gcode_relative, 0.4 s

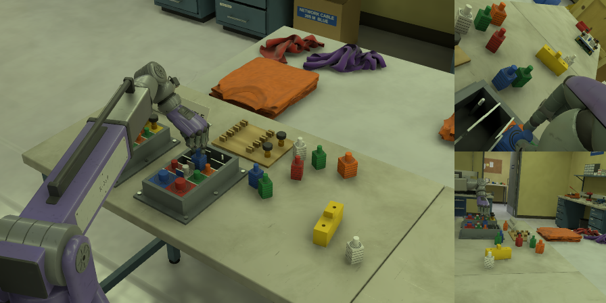R 557 354 119, 0 -3 -100, 55 -83 3, 0, tips 15 38 121, 16 63 122, 7 32 70, -8 29 64, -17 31 57. Base. Camera -58 -935 1115, 39 72 -58, 87 -50 -3

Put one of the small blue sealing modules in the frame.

G91 G1 X0.6 Y-0.9 Z-9.7
